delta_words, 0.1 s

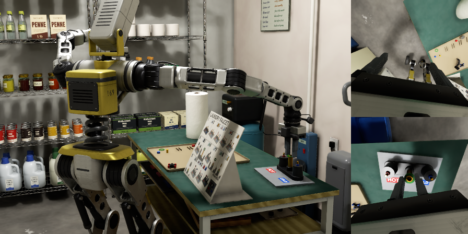R 466 483 1644, 0 100 0, 49 0 -87, 27. L -312 172 2227, 0 100 0, 91 0 -41, 110. Base. Camera 581, 0 19 98, 100 2 0

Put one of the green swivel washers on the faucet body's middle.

R down 2 tipaway 0 close 26 L right 0 B500500500
